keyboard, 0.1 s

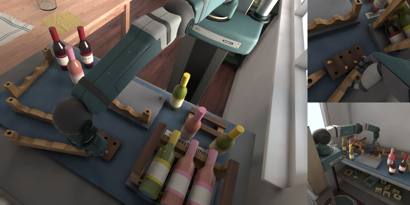R -152 554 201, -60 80 9, 79 60 -11, 36, tips 15 21 124, 24 72 126, 7 72 125. Base. Camera 1427, 11 81 58, 99 -13 0

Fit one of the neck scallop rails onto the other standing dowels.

> r10 x15
